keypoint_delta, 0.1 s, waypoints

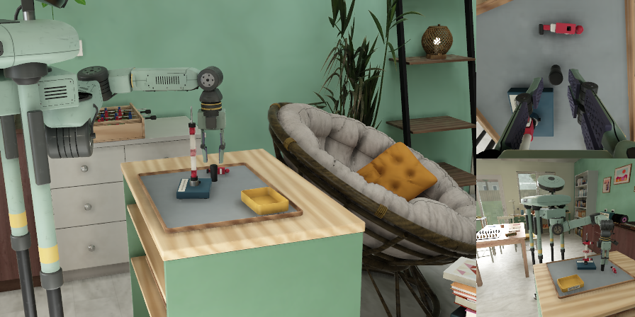R -89 527 1895, 0 100 0, 100 0 -2, 37. Base. Camera 615, -1 27 96, 100 2 0

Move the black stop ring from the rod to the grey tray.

R500400491500500498500500498 B500501500
